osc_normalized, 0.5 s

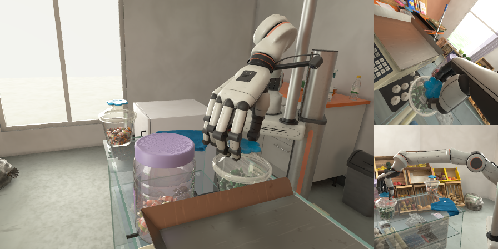R 54 844 157, 0 3 -100, 37 93 3, 50, tips 21 27 176, 29 98 177, 5 99 177, -18 95 173, -39 125 155. Camera -18 1387 391, 35 -88 -32, -92 -38 4

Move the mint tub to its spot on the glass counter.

[-0.001, 0.008, 0.091, 0.000, 0.000, 0.000, 0.49, 0.000, 0.000, 0.000, 0.000, 0.000, 0.000, 0.000, 0.000, 0.000, 0.000, 0.000, 0.000, 0.000, 0.000, 0.000]
